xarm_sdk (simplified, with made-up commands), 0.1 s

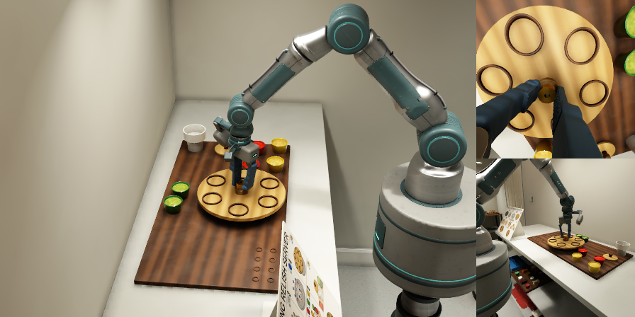R 599 -32 952, 5 -3 -100, 80 -59 6, 28. Base. Camera 414 1546 2026, 10 -84 -53, -99 -11 0
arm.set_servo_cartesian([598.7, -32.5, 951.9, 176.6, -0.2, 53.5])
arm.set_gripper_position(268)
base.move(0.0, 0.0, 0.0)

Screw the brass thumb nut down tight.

arm.set_servo_cartesian([594.1, -36.8, 951.6, 176.6, -0.1, 27.5])
arm.set_gripper_position(0)
base.move(0.1, -0.2, 0.0)
